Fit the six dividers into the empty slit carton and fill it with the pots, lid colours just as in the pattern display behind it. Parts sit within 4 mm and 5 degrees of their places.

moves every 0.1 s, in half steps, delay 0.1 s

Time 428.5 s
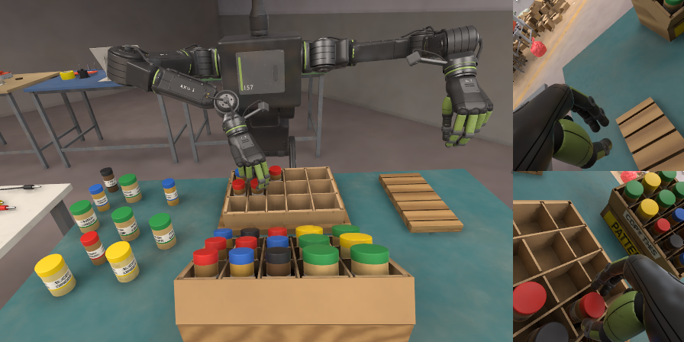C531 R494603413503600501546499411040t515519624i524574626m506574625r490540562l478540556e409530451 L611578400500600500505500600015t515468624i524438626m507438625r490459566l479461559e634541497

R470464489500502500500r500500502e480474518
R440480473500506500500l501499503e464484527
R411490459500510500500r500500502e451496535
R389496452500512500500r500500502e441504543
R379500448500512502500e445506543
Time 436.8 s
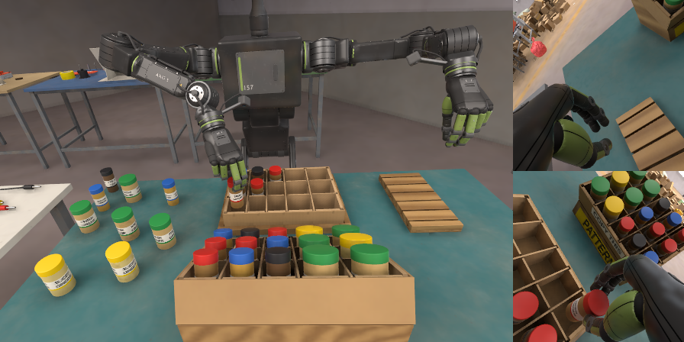C531 R480601397501600498545498411029t515525624i524570625m506569625r490542556l478542551e405527455 L611578400500600500505500600015t515468624i524438626m507438625r490459566l479461559e634542497

R500548504
R498534502500500500500
R498516502
hold
hold
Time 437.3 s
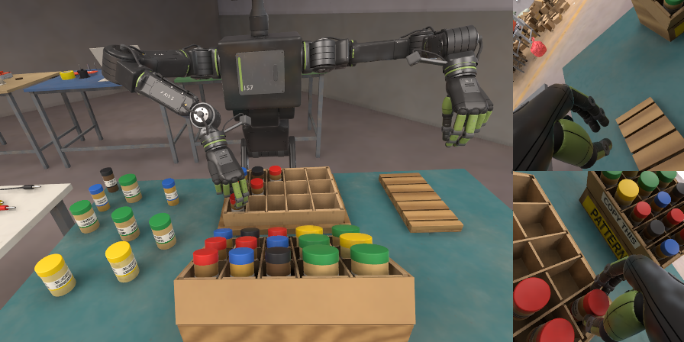C531 R480609397501600498546498411029t515525624i524570625m506569625r490542556l478542551e405532453 L611578400500600500505500600015t515468624i524438626m507438625r490459566l479461559e634542497

hold
Rt500508498i500496499m500496499r500501500
R498500502t500503500i500499500m500498500
Rt500499500i500501500m500501500r500499500
Rt500497500i500503500m500503500r500499500
hold
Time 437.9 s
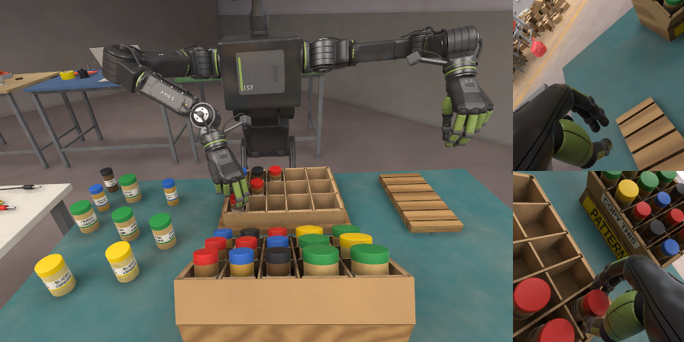C531 R480609397501600498546498411034t515523624i524572625m506571625r490542556l478542550e405532453 L611578400500600500505500600015t515468624i524438626m507438625r490459566l479461559e634542497

hold
R498492502t500498500i500499500r500500501l500500501
R496464502t500499500i500499500r500500503l501497503
R488436506500502500500i499500500r500499504l501498505
R462434519500508500500i500501500l500499503e471458532
